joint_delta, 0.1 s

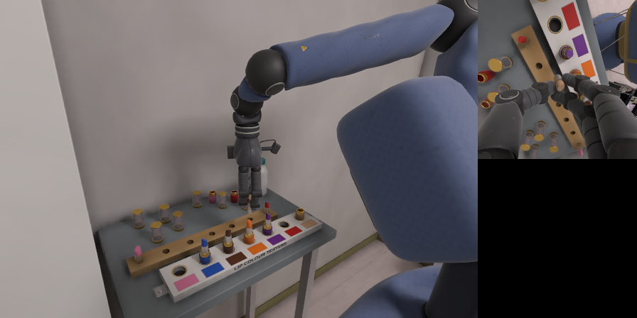R joints 149 23 -112 122 -63 49 26, 522 -18 110, -4 -2 -100, -96 29 4, 0, tips 0 -12 175, 15 16 179, -15 -1 174. Torso joints 316. Base. Camera -24 258 469, 85 -39 -37, -41 -91 2

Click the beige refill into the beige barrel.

R520537470517478510452500t500516493i500478491m500494497 B500500500
